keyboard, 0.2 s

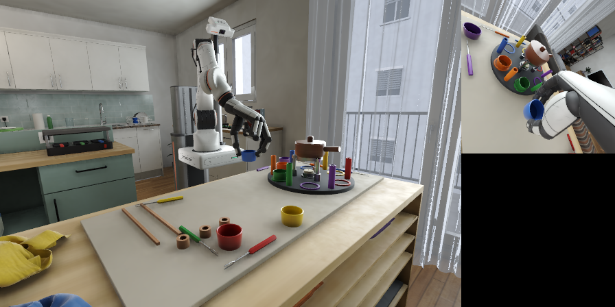R 64 167 844, -4 98 -18, 99 1 -14, 49, tips 21 29 177, 34 99 178, 8 99 178, -14 60 82, -31 58 74. Base. Camera 315, -1 20 98, 100 3 0

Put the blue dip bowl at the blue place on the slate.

> d41 r4 w35 q10 x15 thumb 0 4 -1 index -1 -2 -1 middle 0 -2 -1 ring 0 0 1
